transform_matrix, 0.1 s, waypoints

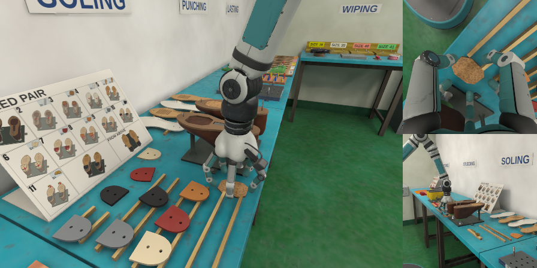R 460 -103 833, 0 0 -100, 99 -16 0, 83, tips 0 -50 147, 47 -15 147, 29 40 147, -29 40 146, -47 -15 147. Base. Camera 356 332 1209, 36 -80 -48, -92 -40 -1
matrix: 0.163 0.987 0.004 0.460 0.987 -0.163 0.000 -0.103 0.001 0.004 -1.000 0.833; gripper: 0.083; thumb: 0.000 -0.050 0.147; index: 0.047 -0.015 0.147; middle: 0.029 0.040 0.147; ring: -0.029 0.040 0.146; little: -0.047 -0.015 0.147
base: 0.000 0.000 0.000

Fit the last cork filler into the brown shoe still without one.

matrix: 0.172 0.985 -0.001 0.459 0.985 -0.172 -0.007 -0.107 -0.008 0.000 -1.000 0.817; index: 0.046 -0.015 0.146; ring: -0.029 0.040 0.147
base: 0.000 0.001 0.000
